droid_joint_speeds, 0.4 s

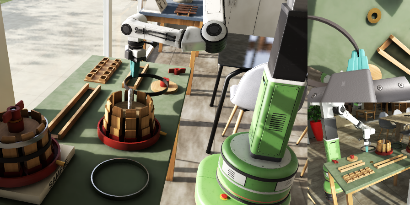R joints -110 53 108 116 -50 -92 -58, 582 187 117, 0 0 -100, 73 -68 0, 3. Torso joints 581. Base. Camera 291 1507 692, 13 -88 -47, -98 -18 7

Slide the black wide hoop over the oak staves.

[0.01, 0.45, -0.41, 0.06, -0.55, -0.13, 0.62, 1.00, 0.001, 0.000, 0.000, 0.000]
